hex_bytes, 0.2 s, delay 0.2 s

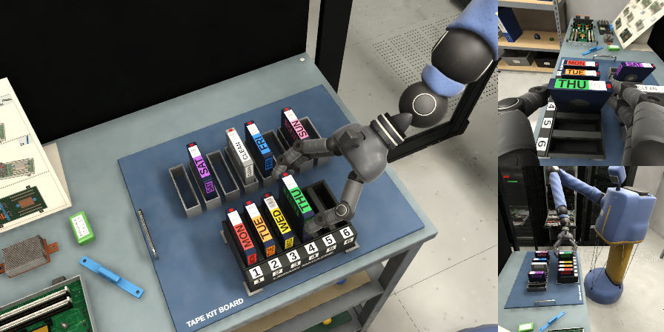R 59 750 423, -77 54 -33, -40 0 92, 95, tips 0 -61 177, 15 57 178, -15 57 178. Base. Camera 900, -4 84 55, 100 4 0

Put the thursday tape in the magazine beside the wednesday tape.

75B806879800800800787800800800800800800800800800800800800
